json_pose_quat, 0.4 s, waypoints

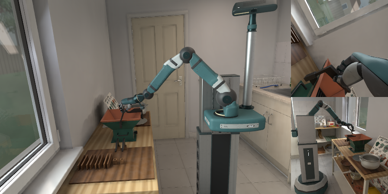R -103 -666 273, -37 -43 -82, 13 -90 42, 4, tips 15 37 124, 22 55 125, 5 57 125. Base. Camera 1148 -372 668, -97 -10 -23, -9 99 -6
{"arm": {"position": [-0.103, -0.666, 0.273], "rotation": [0.222, 0.955, 0.021, -0.197], "gripper": 0.004, "thumb": [0.015, 0.037, 0.124], "index": [0.022, 0.055, 0.125], "middle": [0.005, 0.057, 0.125]}, "base": [0.000, 0.000, 0.000]}

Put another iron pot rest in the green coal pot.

{"arm": {"position": [-0.107, -0.676, 0.272], "rotation": [0.148, 0.975, 0.016, -0.164], "gripper": 0.000, "thumb": [0.019, 0.066, 0.111], "index": [0.020, 0.035, 0.115], "middle": [0.005, 0.046, 0.119]}}
